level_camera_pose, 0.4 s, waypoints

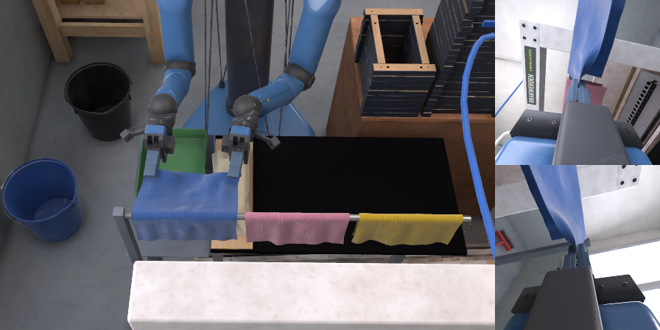R -224 1226 734, -6 -7 -100, 0 -100 7, 6. L -20 1230 736, -15 -8 -99, -1 100 -8, 2. Base. Camera 1542, 1 85 53, 100 -1 0
R444807433494493400500400507006 L495808434485492401499600492002 B500500500

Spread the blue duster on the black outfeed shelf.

R444803442494511401499401489006 L495805443485510402502599510000 B499499500
